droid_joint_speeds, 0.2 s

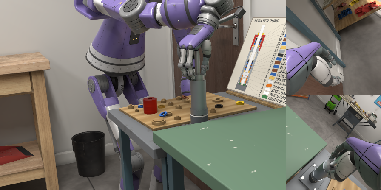R joints 96 10 -46 42 11 -113 105, 646 -246 937, 0 0 -100, -8 -100 0, 27, tips 14 25 124, 24 68 125, 5 66 125, -10 43 56. L joints 17 30 -59 47 -91 -26 151, 197 276 435, 0 0 -100, -100 1 0, 34, tips 15 -22 124, 21 -72 125, 4 -71 126, -12 -72 122. Torso joints 430. Base. Camera 1365 -990 1121, -78 59 -22, 62 78 -7

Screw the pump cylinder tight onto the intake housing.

[-0.10, 0.14, -0.03, 0.34, 0.02, 0.02, -0.20, 0.88, -0.017, -0.077, 0.028, 0.005, 0.037, 0.013, -0.001, 0.032, 0.014, 0.000, 0.000, 0.000, 0.00, 0.00, 0.00, 0.00, 0.01, 0.00, -0.01, 0.64, 0.000, 0.000, 0.000, 0.000, 0.000, 0.000, 0.000, 0.000, 0.000, 0.000, 0.000, 0.000, 0.000, 0.000, 0.000, 0.00]
